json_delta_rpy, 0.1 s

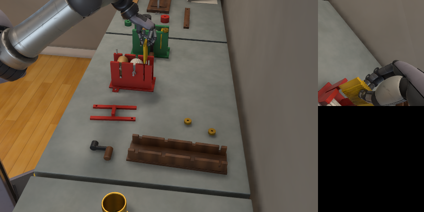R 538 -103 984, 0 -1 -100, 78 -62 1, 6, tips 13 30 105, 20 48 105, 5 49 105, -9 36 47. Base. Camera 33 -970 1515, 43 64 -64, 85 -53 4

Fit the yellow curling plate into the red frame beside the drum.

{"arm": {"position": {"x": 0.1, "y": 0.3, "z": -2.2}, "grip": 0.00}}
